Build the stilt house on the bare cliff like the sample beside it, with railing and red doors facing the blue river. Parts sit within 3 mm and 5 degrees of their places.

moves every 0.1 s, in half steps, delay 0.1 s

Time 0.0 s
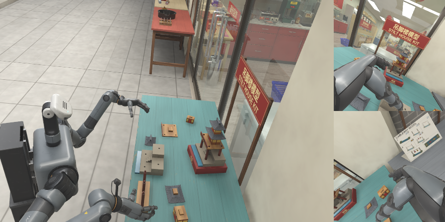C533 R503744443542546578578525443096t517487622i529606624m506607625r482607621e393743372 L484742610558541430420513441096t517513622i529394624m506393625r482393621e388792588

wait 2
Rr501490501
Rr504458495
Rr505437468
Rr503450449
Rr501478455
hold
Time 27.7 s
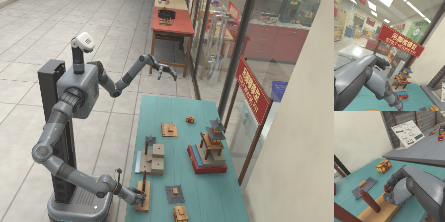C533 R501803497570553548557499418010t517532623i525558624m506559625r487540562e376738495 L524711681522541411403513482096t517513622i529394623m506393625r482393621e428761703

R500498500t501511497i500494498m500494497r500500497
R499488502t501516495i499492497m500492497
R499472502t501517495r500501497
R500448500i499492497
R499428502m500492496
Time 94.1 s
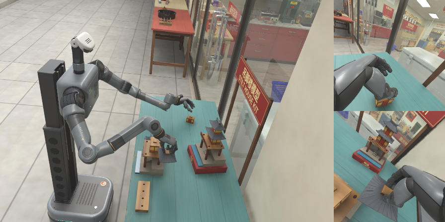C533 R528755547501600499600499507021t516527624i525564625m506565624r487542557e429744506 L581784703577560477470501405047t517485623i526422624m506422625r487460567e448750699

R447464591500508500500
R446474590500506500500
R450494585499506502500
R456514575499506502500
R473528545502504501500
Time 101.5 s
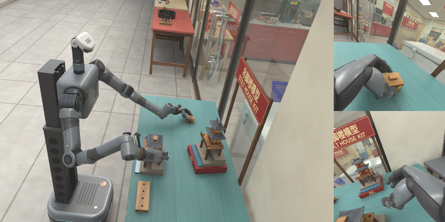C533 R519746522529558576594499465039t516519624i526574624m506574625r487540567e406763517 L581807703576560475469500405038t517482623i526428625m506428624r487460566e453751687

Lt502480496i499511498m500509498r500500497
Lr500500497
Lr500500497
Lm500509497r500500497
L500496500
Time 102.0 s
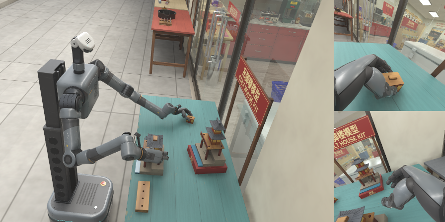C533 R519746522529558576594499465039t516519624i526574624m506574625r487540567e406763517 L581807703576560475469500405037t517481623i526428625m506428625r487460561e453751687

L498482499r500499497
L499466493
L495450470500506500500e477506534
R498500499 L491440442500514500500r500499499e473508539
L488440424500518500500e476508531
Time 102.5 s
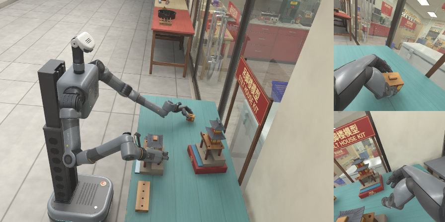C533 R519746523529558576594499465039t516519624i526574624m506574625r487540567e406763517 L580797696575560472465500406036t517481623i526428625m506428624r487459557e448753694

L488444415500520500500e482504523
L485450411500522500500e487502516
L483452411500522500500e490500513
L479456409500522500500e491500511
L476456410500522500500e494498510
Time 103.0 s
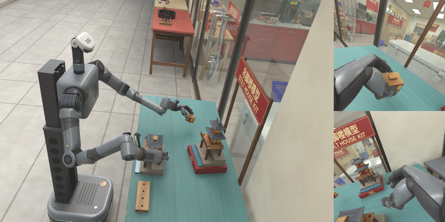C533 R519746522529558576594499465039t516519624i526574624m506574625r487540567e406763517 L575783671568560458447501415036t517481623i526428625m506428624r487458557e444754699

L473456413500522500500e496498509
L471458412500524500500e499496508
L469460412500524500500e500496506
L467458413500524500500e503494503
L464460414498524499500e505494504
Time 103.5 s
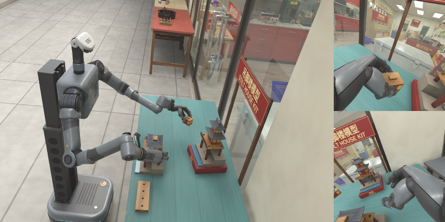C533 R519746522529558576594499465039t516519624i526574624m506574625r487540567e406764517 L567772649559560446432501427036t517481623i526428625m506428624r487458557e444753700

L460462412498524499500e506494502
L459464416500524500500e507494499
L456462417500524500500e510492498
L453462416499524502500e512492498
L450464417499524502500e512492496
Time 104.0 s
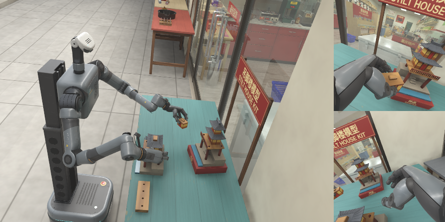C533 R519746522529558576594499465039t516519624i526574624m506574625r487540567e406763517 L555762624545560434417501444036t517481623i526428625m506428624r487458557e445752700

L449466420500526500500e512492496
L447464420500526500500e513492495
L443466422500526500500e515492491
L441468424500526500500e515492491
L438468425500526500500e515490489
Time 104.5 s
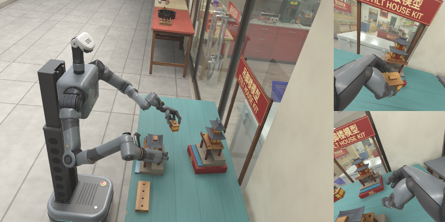C533 R519746522529558576594499465039t516519624i526574624m506574625r487540567e406764517 L539753602528560425406501466036t517481623i526428625m506428624r487458557e449750699

L435472426500526500500e515490489
L434474429500526500500
L431480431499528502500
L432488435500526500500
L439502444500524500500
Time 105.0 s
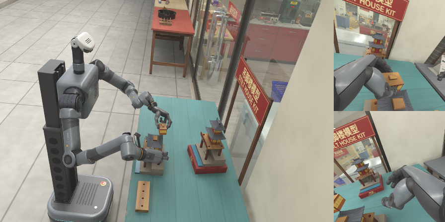C533 R519746522529558576594499465039t516519624i526574624m506574625r487540567e406763517 L520746582508560421401501490036t517481623i526428625m506428624r487458557e453748695

L463514465498516499500
L482524486e496506500
L496518498e497502503
Le499500502
hold
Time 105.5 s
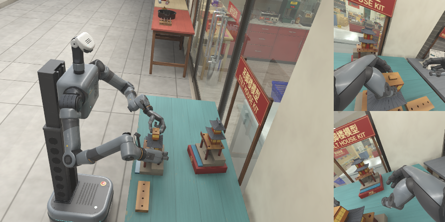C533 R519746522529558576594499465039t516519624i526574624m506574625r487540567e406764517 L513750575501560420400501499036t517481623i526428625m506428624r487458557e453749693

hold
L498500499500502500500
L500504500
L500508500499502502500
L500508500
L500506500
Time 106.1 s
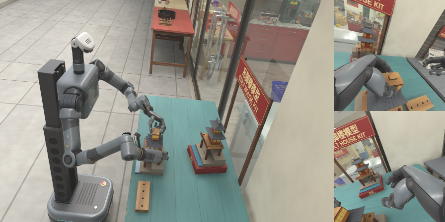C533 R519746522529558576594499465039t516519624i526574624m506574625r487540567e406764517 L513751575500560420400500501036t517481623i526428625m506428624r487458557e453749693

hold
L498504499
L500504500
L500504500
L500506500
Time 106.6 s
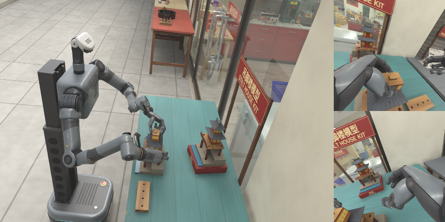C533 R519746522529558576594499465039t516519624i526574624m506574625r487540567e406764517 L513753575500560420400500501036t517481623i526428625m506428624r487458557e452750693

L500508500
L498508499t501480496r500499500
L497508501
L499508502
L500508500
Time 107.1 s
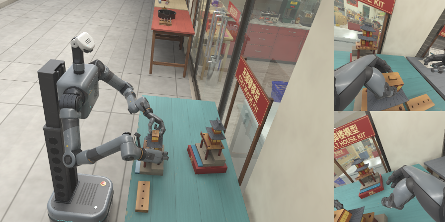C533 R519746522529558576594499465039t516519624i526574624m506574625r487540567e406764517 L513755575500560420400500501036t516481623i526428625m506428624r486457557e451751693

L500506500
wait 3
Lt501490498i500505499m500504499
Lt499500500i500501500m500501500
Lt500501500i500499500m500499500
Lt500501500i500498500m500498500
Lt500501500i500498500m500498500
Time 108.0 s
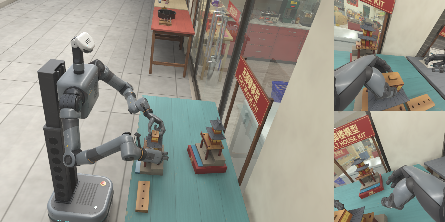C533 R519746522529558576594499465039t516519624i526574624m506574625r487540567e406764517 L513755575500560420400500501039t516483624i526427625m506427625r486457557e451751693

Lt500502500i500497500m500497500
Lt500505500i501494500m500495500r500501504
Lt501503500r500501505
Li500497500m500497500r500501505
Lr500501505
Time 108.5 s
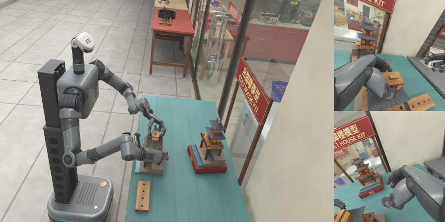C533 R519746522529558576594499465039t516519624i526574624m506574625r487540567e406764517 L513756575500560420400500501050t517487624i527420625m506421625r487458561e451751693

L498490499t500502500i500498500m500497500r500501504
L498474499r500501503
L500452504503498499500t500502500i500498500r500501502
L499432513507498499500
L495444528515500500500t500493500i499506500m500506500r500500501e528452520
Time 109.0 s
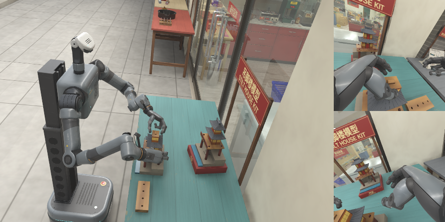C533 R519746522529558576594499465039t516519624i526574624m506574625r487540567e406764517 L512746576501562421400501499054t517489624i527418625m506418625r487460566e454747693

L492486551528502501500t500487500i499512500m500512500
L490524565534502501500t500488500i499512500m500512500
L489544569537500500500t500497500i500501500m500504500
L491554570537500500500t500496499i500503499m500502499r500500499
L491560568537502500500t500501500i500504500m500502500r500500499
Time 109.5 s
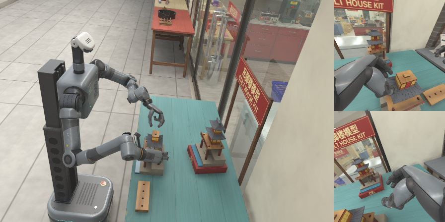C533 R519746523529558576594499465039t516519624i526574624m506574625r487540567e405763517 L510751592501580441400501500033t517478624i526428625m506429625r487460567e456739702

L490566565537502500500t500497500m500504500r500500501e491480533
L490572567537500500500t500497500i500503500r500500501e490482528
L492574566537500500500t501493499i500503499m500503499r500500499
L493576564534500501500t500499500i500501500m500501500r500500499
L493580560532500500500t500497500i500502500m500502500
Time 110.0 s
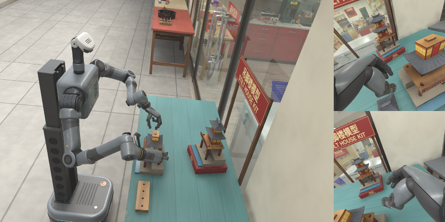C533 R519746522529558576594499465039t516519624i526574624m506574625r487540567e406764517 L508770611501596471400501501022t517472623i525434624m506433624r487460566e452735710

L492584557532500500500t500491498i500505499m500505499r500500498
L492584551530500500500t500501500i500499500m500499500r500500501e491506505
L494580541524500499500
L497568529517500501500m500497501
L498550516
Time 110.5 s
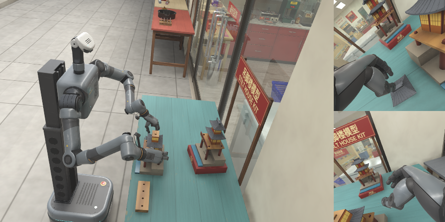C533 R519746522529558576594499465039t516519624i526574624m506574625r487540567e406764517 L506793626501600498400501501021t517472623i525434624m506434624r487460567e449737712

L500528506503500499500
hold
hold
hold
L498508499
L498518499
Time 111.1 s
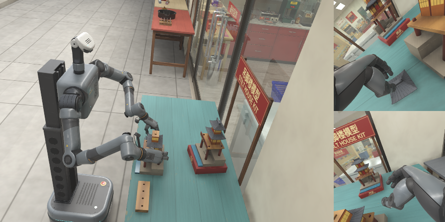C533 R519746522529558576594499465039t516519624i526574624m506574625r487540567e406764517 L506798627501600500400501501023t517473623i525433625m506433625r487460567e447739712

L500524500
L500526500t500498500i500502500m500503500
L500524500t500496500i500505500m500505500
L500520500m500505500
L500510500t500497500i500505500m500505500
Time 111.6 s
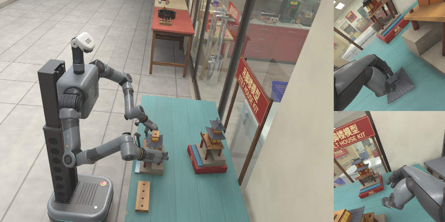C533 R519746522529558576594499465039t516519624i526574624m506574625r487540567e406764517 L506805627501600500400501501019t517471623i525435625m506436625r487460567e446742711

Lt500497500i500505500m500505500
Li500505500m500505500
Lt500497501i500505500m500505500
Lt500501500i500502500m500501500
Lt500493498i500503499m500503498r500500499
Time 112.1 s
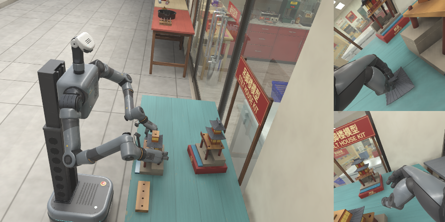C533 R519746522529558576594499465039t516519624i526574624m506574625r487540567e406764517 L506806627501600500400501501009t517469624i524443625m506443625r487460567e446742710

Lt501485495i500506497m500506496r500500497
Lt502480493i499508496m500508495
Lm500508496r500500497
Li499510497m500509497r500500497
Lr500500497
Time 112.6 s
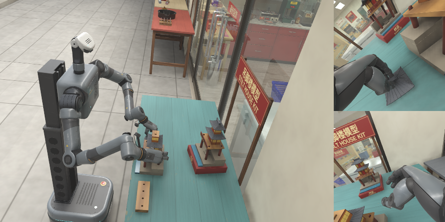C533 R519746522529558576594499465039t516519624i526574624m506574625r487540567e406764517 L506806627501600500400501501007t517466623i524443624m506443624r487460564e446742710

Lm500509496r500500497
L500498500
L500484500r500499497e507488503
L500466500
L501440498
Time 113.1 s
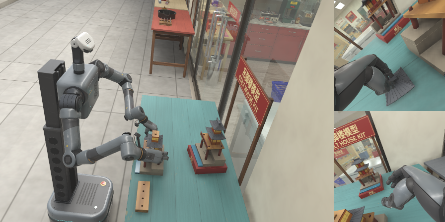C533 R519746522529558576594499465039t516519624i526574624m506574625r487540567e406764517 L506804627501600500400501501006t517467623i524443625m506444624r487459559e447741711

L500416496r500499498
L499404491e522464505
L502400484e529462497
L504402476501500503500e532470485
L505404467e536474476
